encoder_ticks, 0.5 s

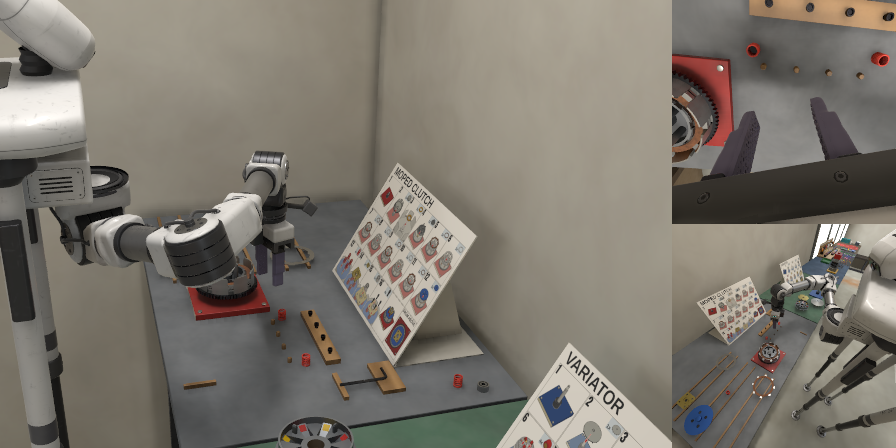R joints 71 103 -77 135 -72 90 48, 566 -5 136, 0 0 -100, 31 -95 0, 50. Torso joints 640. Base. Camera 229 -1472 903, 28 87 -40, 95 -30 3
2853,3222,1172,3585,1232,3070,2590,50,640,0,0,2048

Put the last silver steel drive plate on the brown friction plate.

2551,3268,1056,3445,1202,2998,2870,50,640,0,0,2048
